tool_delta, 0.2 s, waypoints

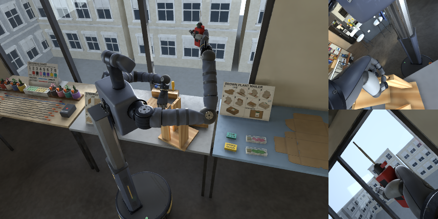R 126 532 1245, -69 -8 72, 71 -28 65, 0, tips 24 33 125, 21 47 113, 6 33 95, -8 32 95, -26 44 104. L -105 1082 1191, -1 100 -2, 27 2 96, 0, tips 17 -36 107, 19 -54 108, 7 -44 68, -10 -42 60, -22 -41 55. Base. Camera 2225, -5 67 74, 100 8 0

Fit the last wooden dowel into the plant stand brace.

R501500501500499500500t496520495i499486492m501493483r502493490l509492494 L500500502501499500500t500497499i500503498m500500500r500500500l500500500 B500500500
